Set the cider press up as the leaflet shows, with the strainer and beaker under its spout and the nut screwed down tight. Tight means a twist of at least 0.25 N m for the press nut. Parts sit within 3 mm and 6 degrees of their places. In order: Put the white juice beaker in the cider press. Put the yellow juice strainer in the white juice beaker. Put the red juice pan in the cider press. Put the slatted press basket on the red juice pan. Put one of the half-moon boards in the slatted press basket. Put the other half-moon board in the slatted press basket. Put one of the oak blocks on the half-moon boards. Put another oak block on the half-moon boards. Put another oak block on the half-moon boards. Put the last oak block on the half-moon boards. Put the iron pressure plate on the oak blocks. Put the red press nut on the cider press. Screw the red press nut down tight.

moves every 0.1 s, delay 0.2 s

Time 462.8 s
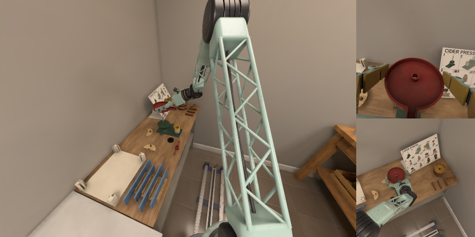C535 R458625477419551528532500595158e532491378 E480536

R500516500
R500522500
R500528500
R500532500
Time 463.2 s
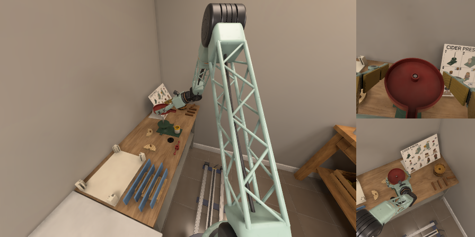C535 R458633477419551528532500595158e532495382 E480536

R500534500
R500535500
R500535500
R500533500
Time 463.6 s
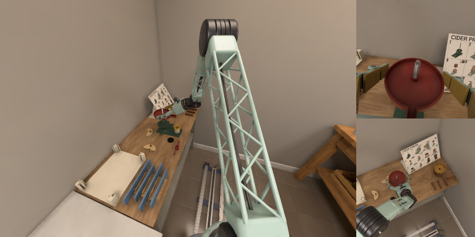C535 R458646477418551528532500595158e532502388 E480536

R500529500
R500526499
R500521500
R500517500
